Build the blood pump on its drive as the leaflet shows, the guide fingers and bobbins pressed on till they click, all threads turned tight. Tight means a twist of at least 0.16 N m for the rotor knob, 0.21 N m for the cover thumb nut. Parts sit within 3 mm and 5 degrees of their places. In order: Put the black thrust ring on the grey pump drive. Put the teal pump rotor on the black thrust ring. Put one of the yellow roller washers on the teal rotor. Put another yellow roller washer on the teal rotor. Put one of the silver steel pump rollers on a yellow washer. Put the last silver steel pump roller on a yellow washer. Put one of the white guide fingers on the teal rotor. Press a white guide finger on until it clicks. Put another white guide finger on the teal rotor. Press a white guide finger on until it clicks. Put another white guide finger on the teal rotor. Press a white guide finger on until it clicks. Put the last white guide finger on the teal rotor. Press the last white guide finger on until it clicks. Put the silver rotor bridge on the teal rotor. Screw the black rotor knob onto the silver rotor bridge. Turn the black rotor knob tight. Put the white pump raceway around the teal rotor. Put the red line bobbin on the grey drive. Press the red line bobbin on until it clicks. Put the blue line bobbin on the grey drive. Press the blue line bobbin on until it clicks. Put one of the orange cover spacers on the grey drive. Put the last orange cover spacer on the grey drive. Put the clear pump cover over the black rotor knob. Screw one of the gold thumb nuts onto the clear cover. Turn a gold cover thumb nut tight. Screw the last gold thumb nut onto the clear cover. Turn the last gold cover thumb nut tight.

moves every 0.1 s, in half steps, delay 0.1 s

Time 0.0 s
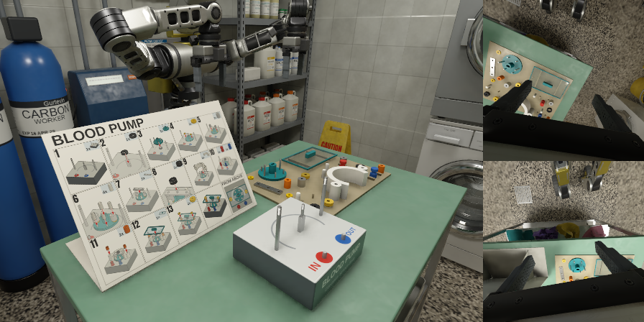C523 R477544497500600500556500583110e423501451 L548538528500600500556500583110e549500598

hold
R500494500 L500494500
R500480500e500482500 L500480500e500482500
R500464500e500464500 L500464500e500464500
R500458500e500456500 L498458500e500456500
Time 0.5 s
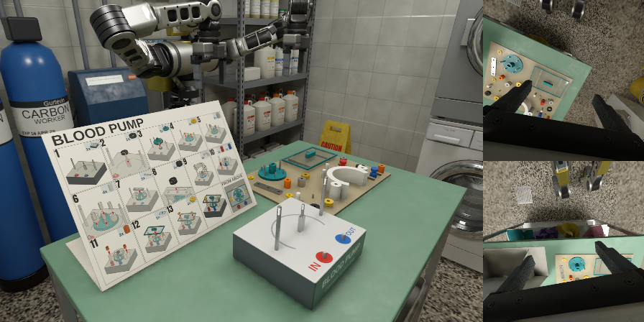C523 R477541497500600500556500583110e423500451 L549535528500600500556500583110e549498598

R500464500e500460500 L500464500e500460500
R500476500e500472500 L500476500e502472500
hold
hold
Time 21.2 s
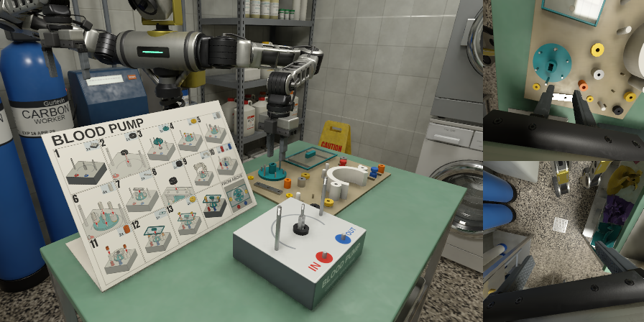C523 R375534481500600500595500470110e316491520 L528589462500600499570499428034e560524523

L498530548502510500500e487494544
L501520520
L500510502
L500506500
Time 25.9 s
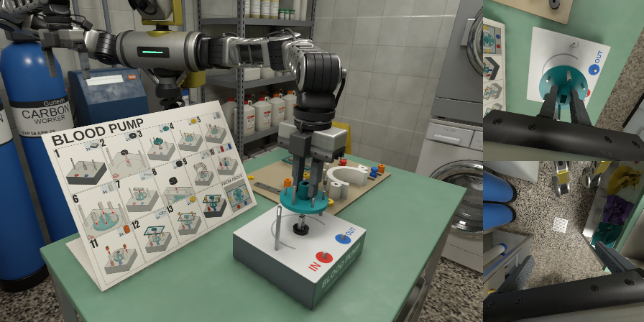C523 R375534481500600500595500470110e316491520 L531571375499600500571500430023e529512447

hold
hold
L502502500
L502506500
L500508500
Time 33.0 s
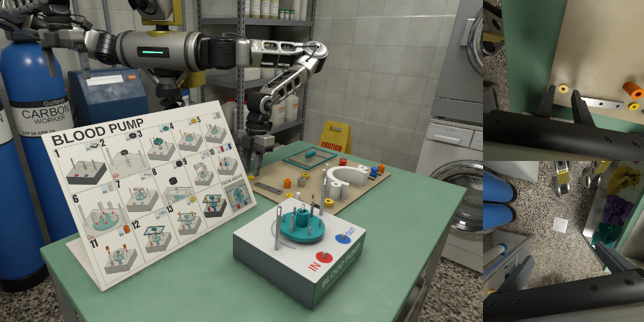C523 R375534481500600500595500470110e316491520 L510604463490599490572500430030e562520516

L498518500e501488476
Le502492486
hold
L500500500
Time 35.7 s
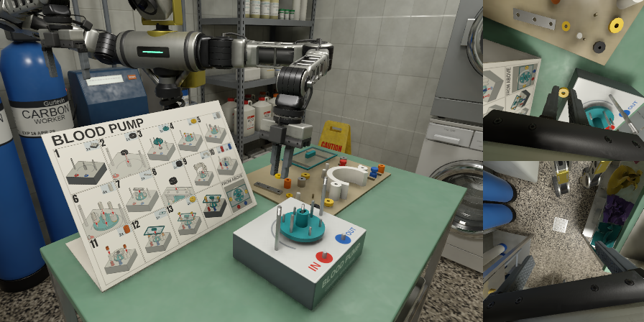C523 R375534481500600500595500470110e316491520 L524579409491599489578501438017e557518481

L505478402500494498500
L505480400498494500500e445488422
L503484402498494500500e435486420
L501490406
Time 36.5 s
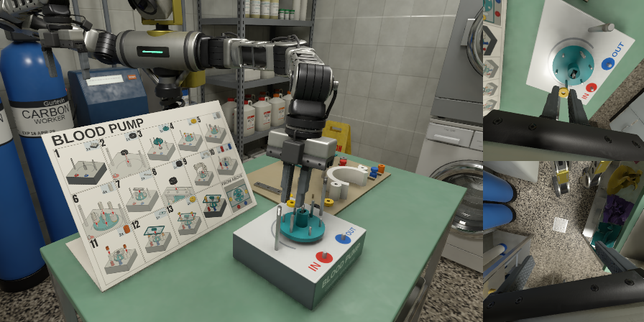C523 R375534481500600500595500470110e316491520 L525575370491599489582501443017e531516448

hold
L502502502
L502502500
hold
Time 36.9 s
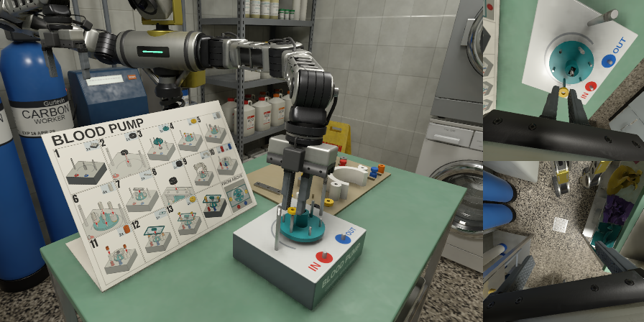C523 R375534481500600500595500470110e316491520 L525577369492599488582500443017e529517447

hold
hold
hold
L500502502
L500504502502498500500
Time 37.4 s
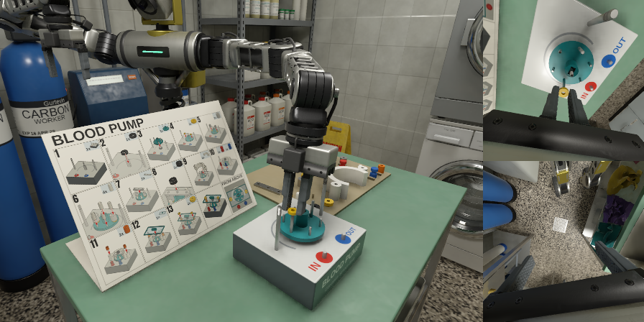C523 R375534481500600500595500470110e316491520 L525577369492599488582500443017e529517447

L500508500
L500510500
L500510500
L500510500
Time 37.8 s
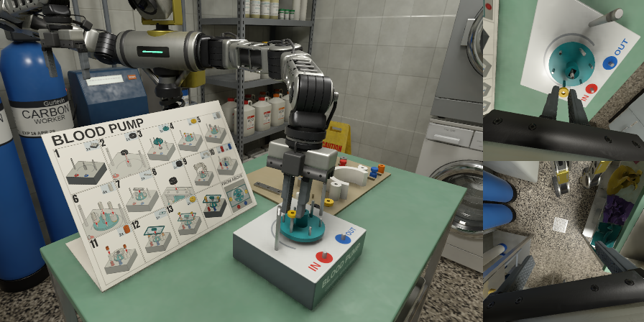C523 R375534481500600500595500470110e316491520 L525579369492599489583500444017e528518447

L500510500
L500510500
L500512500
L500512500
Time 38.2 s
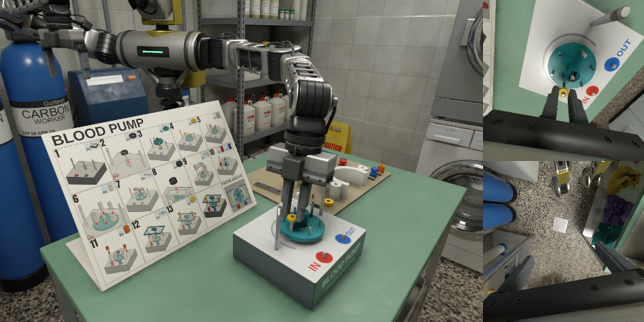C523 R375534481500600500595500470110e316491520 L525581369492599489583500444017e528519447

L500510500
L500510500
L500510500
L500510500
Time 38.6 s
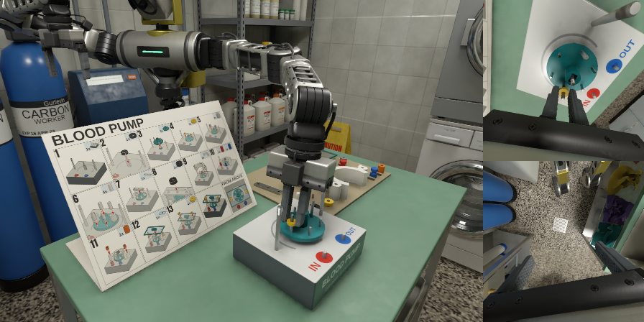C523 R375534481500600500595500470110e316491520 L525583369492599489583500444017e528520447

L500512500
L500512500
L500510500
L500510500
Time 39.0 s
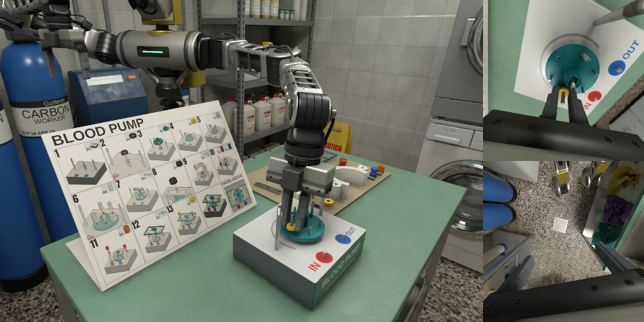C523 R375534481500600500595500470110e316491520 L525586369492599489583500444017e528521447

L500510500
L500510500
hold
hold
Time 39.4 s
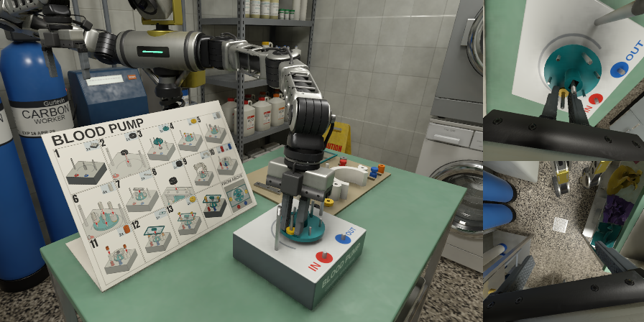C523 R375534481500600500595500470110e316491520 L525588369492599489583500444017e527522446

hold
L500500500500500500510
L500500500500500500507
hold
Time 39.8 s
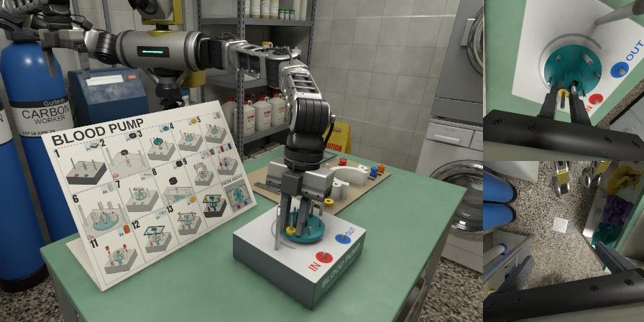C523 R375534481500600500595500470110e316491520 L525588369492599489583500444026e527522446

hold
hold
L500490500
L500476500500502500504
L502458510500506500500
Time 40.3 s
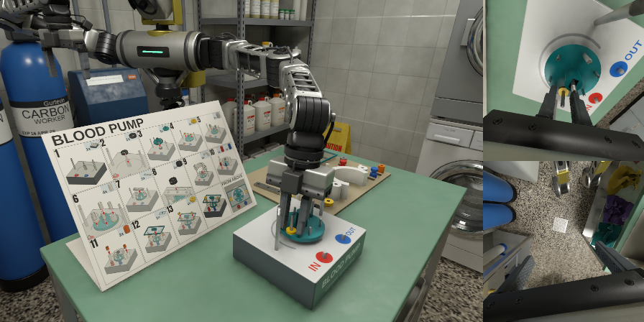C523 R375534481500600500595500470110e316491520 L525586369492599489583500444027e527522447

L503444522500512498500
Re500502500 L507428540502520498500e545462533
L508422554504528498500
L510446564504532498500
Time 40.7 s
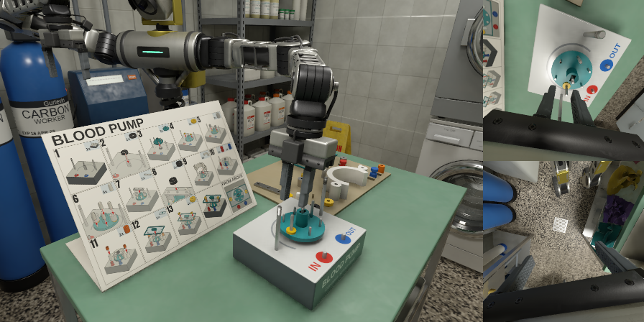C523 R375534481500600500595500470110e316491520 L526573375492599491575500434028e534516451

L510478568504534498500
L512508568504536498500
L512528568502536496500
L510538568502536496500
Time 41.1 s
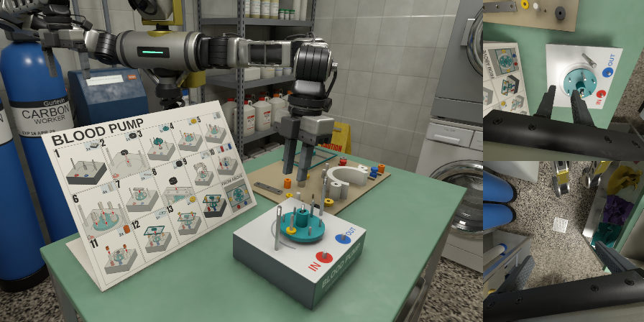C523 R375534481500600500595500470110e316491520 L528570390492600495555500417028e545514462

L510538568502536498500
L512538566502536498500
L512538568502536496500
L510538568502536496500
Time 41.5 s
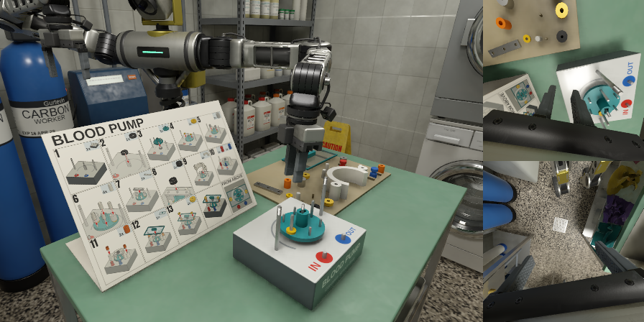C523 R375534481500600500595500470110e316491520 L531578405494600497530499405028e553517474

L512538568502534496500
L512538566502534496500
L512538566502536496500
L510538566500536496500
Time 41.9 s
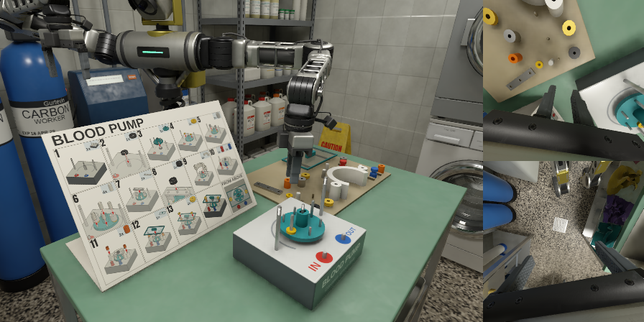C523 R375534481500600500595500470110e316491520 L533587420497600500503500400028e558518486

Re500500500 L512538566500534496500e512506554
L510542556500530498500
L507544542500522498500
L505534526502512498500
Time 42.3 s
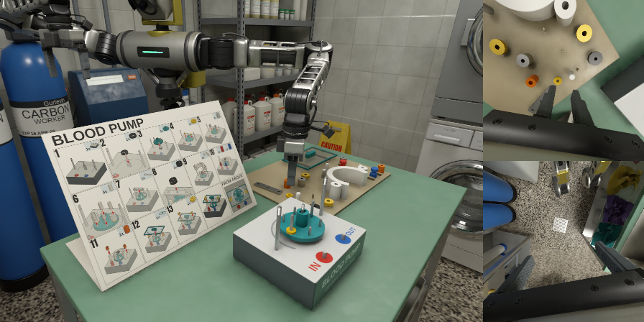C523 R375534481500600500595500470110e316491520 L536596433499600500479499402028e561519497

L502518508
L500508500
L500502500500500500500
L500500500
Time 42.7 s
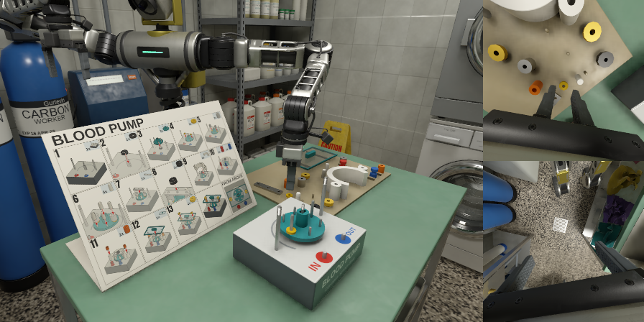C523 R375534481500600500595500470110e316491520 L536599436500600500475500403028e561519498

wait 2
L498516498
L498532498
L500536500
L500530500
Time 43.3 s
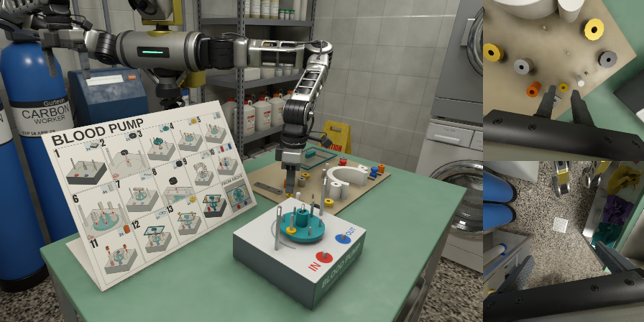C523 R375534481500600500595500470110e316491520 L536603435500600500475500403028e561519496

L500518500
hold
L500502500
L500500500500500500471
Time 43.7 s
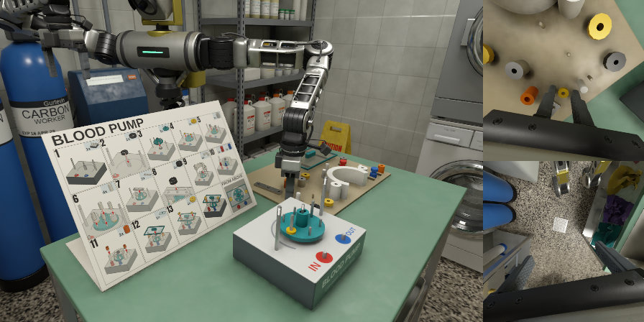C523 R375534481500600500595500470110e316491520 L536607435500600500475500403028e560519494

L500500500
hold
hold
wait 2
L500488500
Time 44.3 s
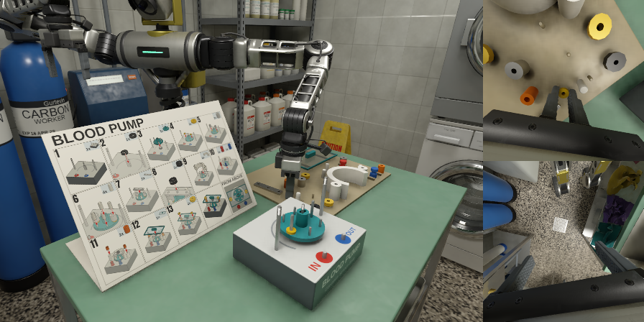C523 R375534481500600500595500470110e316491520 L536607435500600500475500403017e560519494

L498476498
L491466482500496500500
L483460465500490500500
L472454447500486500500
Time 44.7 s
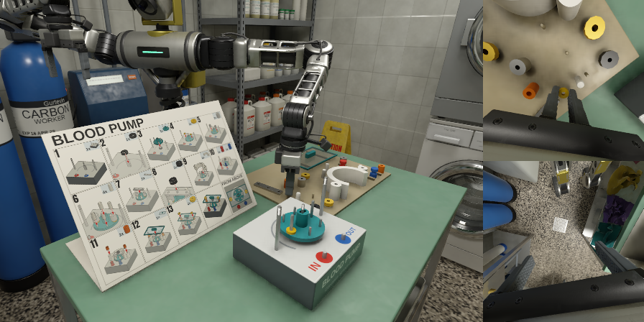C523 R375534481500600500595500470110e316491520 L535603434500600500476500403017e560518495

L466450433500482500500
L471448425500478500500
L479448421500478500500
L489452418500478500500
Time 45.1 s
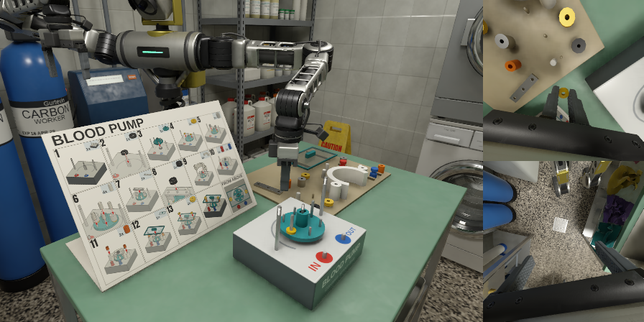C523 R375534481500600500595500470110e316491520 L529592420500600500490500401017e557519483

L499456414500476500500
Re500500500 L511456414498474500500e464486437
L521458415498476500500
L531460419500478500500
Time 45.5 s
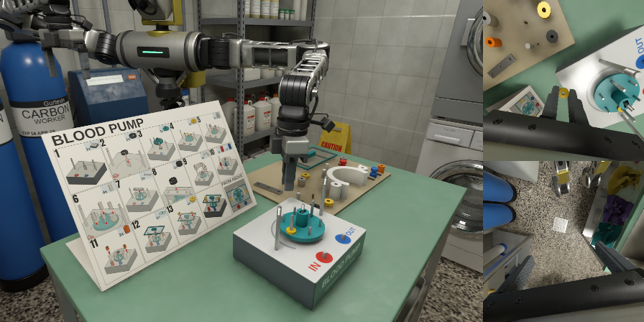C523 R375534481500600500595500470110e316491520 L528582401500600501508501400017e550517469

L536468425500478498500
L534488439498482498500
L529506457498488498500
L519512477
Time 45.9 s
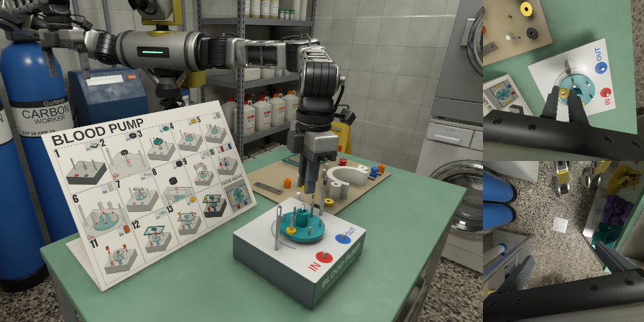C523 R375534481500600500595500470110e316491520 L535575385500600500524501403017e540515457

L508510492500498500500
L502508500500498500500
L500504500
hold
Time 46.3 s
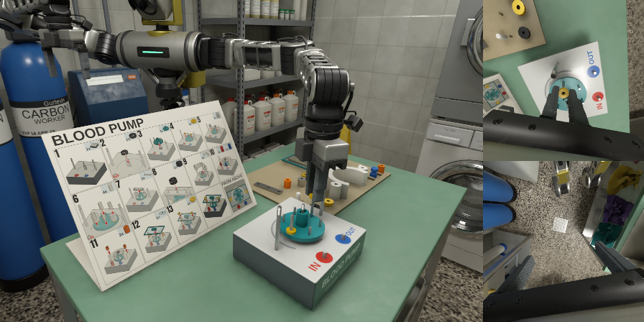C523 R375534481500600500595500470110e316491520 L537577382500600500527500404017e537516454

hold
L500502500
L500504500
L500506500
L500508500
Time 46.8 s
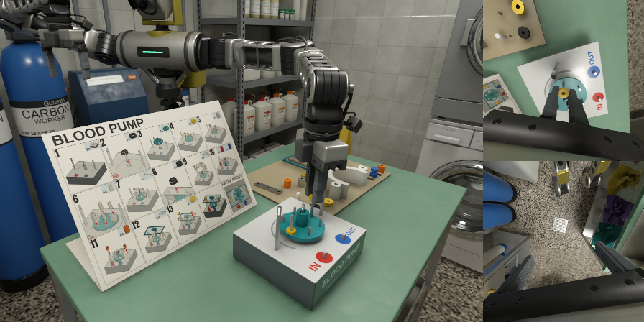C523 R375534481500600500595500470110e316491520 L538578382500600500527500404017e537516454

L500510500
L500510500
L500510500
L500512500
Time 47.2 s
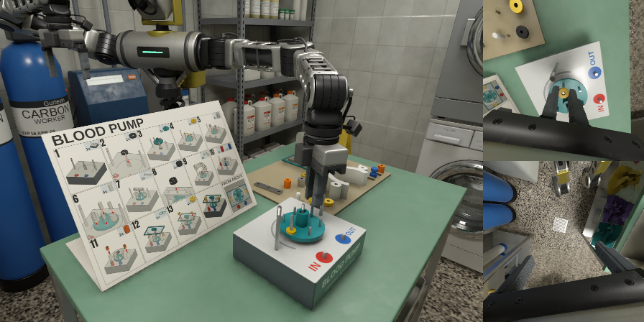C523 R375534481500600500595500470110e316491520 L538580382500600500527500404017e537517454

L500512500
L500510500
L500510500
L500510500
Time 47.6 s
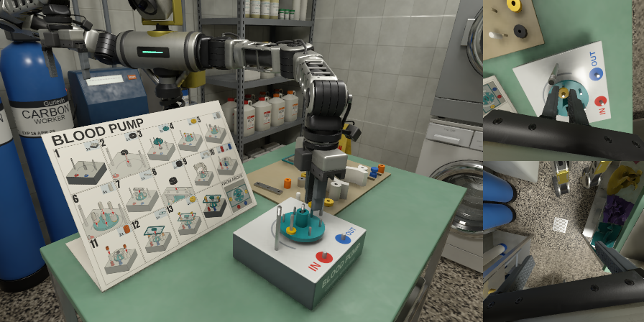C523 R375534481500600500595500470110e316491520 L538582382500600500527500404017e537518453

L500510500
L500510500
L500510500
L500512500
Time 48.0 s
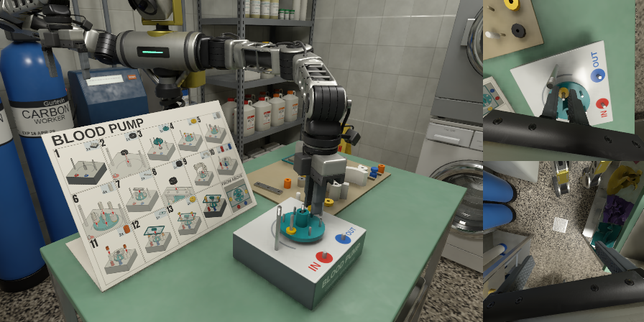C523 R375534481500600500595500470110e316491520 L538584382500600500527500404017e537519453

L500512500
L500510500
L500510500
L500510500
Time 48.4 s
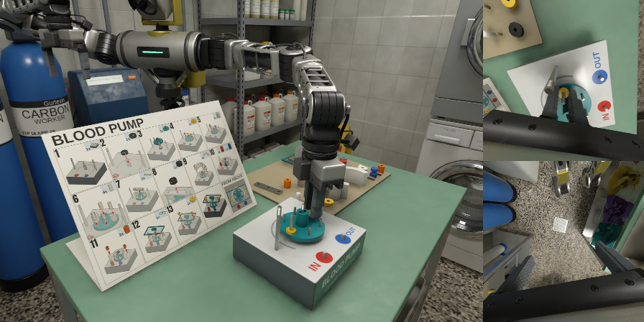C523 R375534481500600500595500470110e316491520 L538587382500600500527500404017e536520453

L500508500
hold
hold
L500500500500500500510
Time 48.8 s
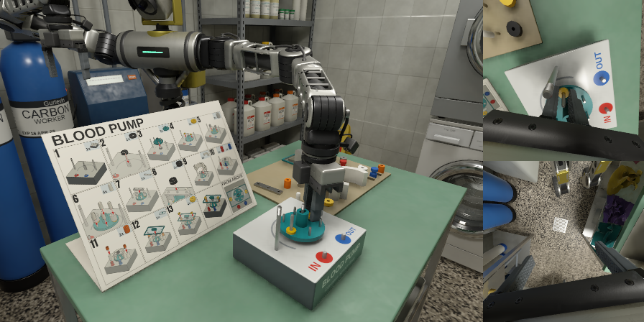C523 R375534481500600500595500470110e316491520 L538589382500600500527500404017e536521453

L500500500500500500507
L500498500
L500480500
L500458500500500500509
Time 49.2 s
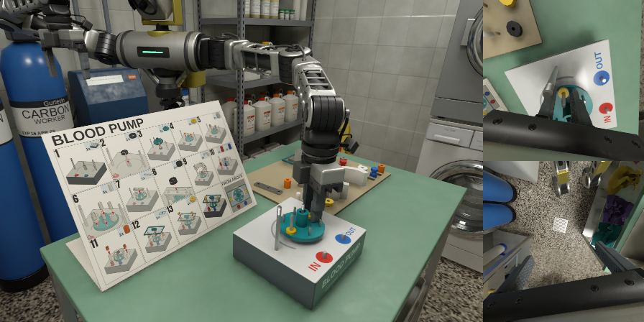C523 R375534481500600500595500470110e316491520 L537588382500600500527500404024e536520453

Re500500500 L502442504e510472510
L502432512e517468515
L505420530500496500500
L510416548500494502500
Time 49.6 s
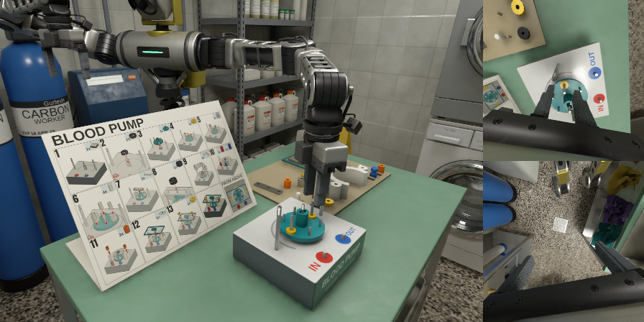C523 R375534481500600500595500470110e316491520 L538576383500600500527500404033e539515455

L514440572500492504500
L519472591500488504500
L525500599500488502500
L529520601500488502500
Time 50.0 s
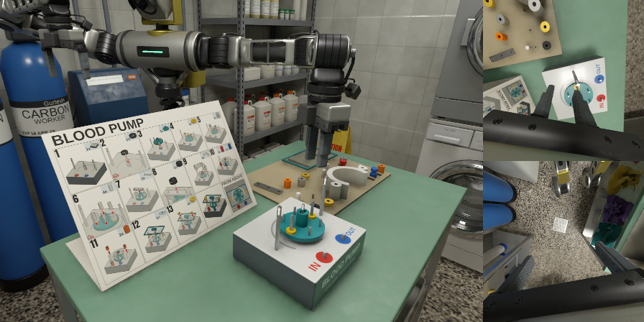C523 R375534481500600500595500470110e315491520 L541563398498600499534500406033e551514470

L531528601500488504500
L531530601500486504500e529530603
L533530599500486504500e521534603
L535528597500488504500e514530606
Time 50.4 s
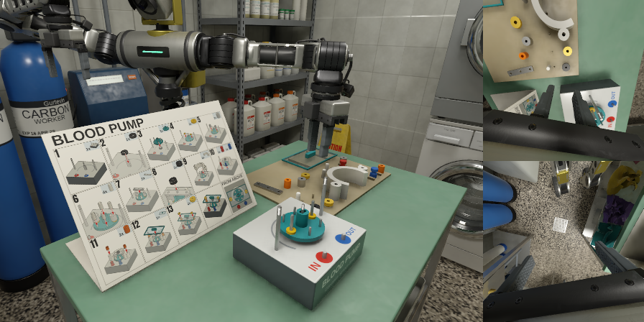C523 R375534481500600500595500470110e316491520 L548568420497600498543499410033e560519493

L541528597500488504500e503528602
L545528595500488504500
L545530593498488504500
L549528592498488502500
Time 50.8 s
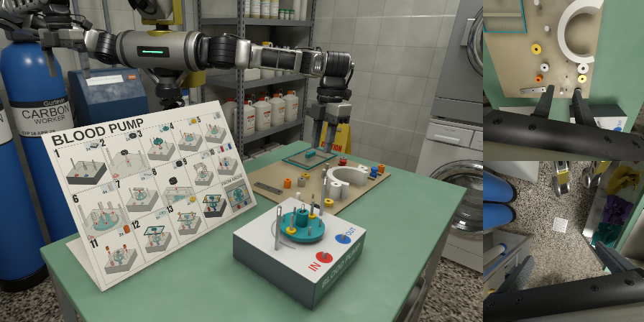C523 R375534481500600500595500470110e316491520 L556574442494600496551500414033e561526516

L553526588498488502500e477518585
L555528586500488502500e473518579
L557528586500488504500e472514567
L559528586498488502500e470508563
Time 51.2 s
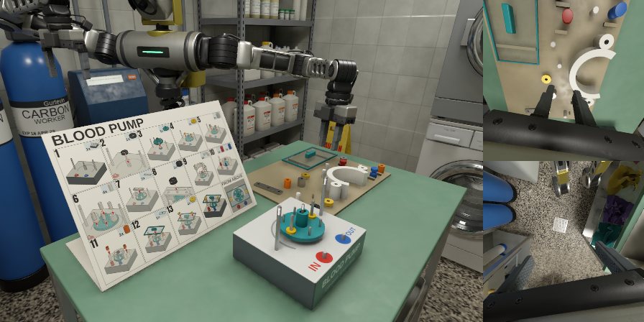C523 R375534481500600500595500470110e316491520 L568581462492600494559500419033e556530535

L563528582498486502500e472508553
L565526580500486502500e475508541
L565526578498488502500
L562530572498490502500
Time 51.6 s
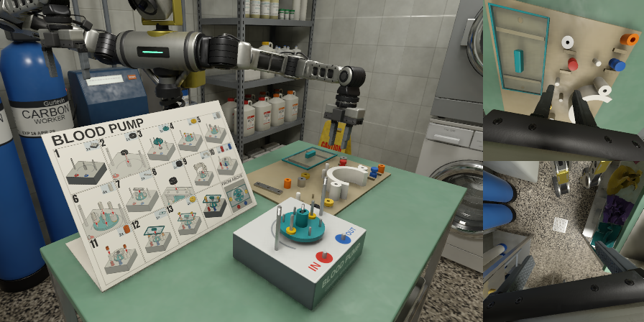C523 R375534481500600500595500470110e316491520 L581587480491599492567500426033e550532547

L546544553500492500500
L527552529500494500500
L512538512
L504518504
